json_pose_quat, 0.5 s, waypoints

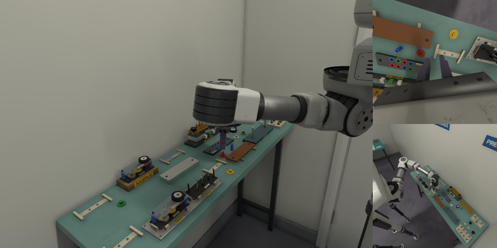R 625 -31 884, 2 1 -100, -46 89 1, 24. Base. Camera 160 734 1347, 60 -70 -39, -78 -63 -5
{"arm": {"position": [0.625, -0.031, 0.884], "rotation": [0.010, -0.235, 0.972, 0.005], "gripper": 0.024}, "base": [0.000, 0.000, 0.000]}

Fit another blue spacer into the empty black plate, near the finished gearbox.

{"arm": {"position": [0.645, -0.134, 0.869], "rotation": [0.004, 0.056, 0.998, 0.002]}}
